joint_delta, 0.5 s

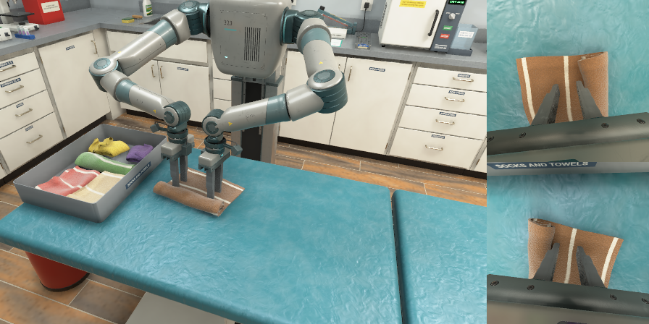R joints 69 26 -94 103 64 -82 -3, 560 -81 22, 8 -1 -100, -99 13 -8, 37. L joints 80 22 -108 100 72 -69 -14, 575 59 23, 8 -1 -100, 99 -13 8, 37. Torso joints 696. Base. Camera 1352 409 724, -79 -25 -56, -32 95 3

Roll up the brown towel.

R545484535404650464390500 L529473543385664432369501 B500500500
